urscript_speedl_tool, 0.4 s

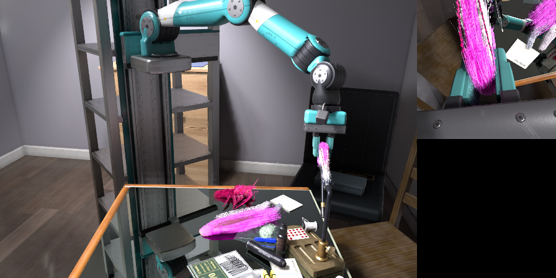R 286 332 810, -4 98 -21, -98 0 20, 19. Camera 547, 0 34 94, 100 1 0

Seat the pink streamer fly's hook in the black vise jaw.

speedl(in_tool([-0.002, 0.001, 0.001, 0.00, 0.00, 0.00]), a=5)
rq_move(158)
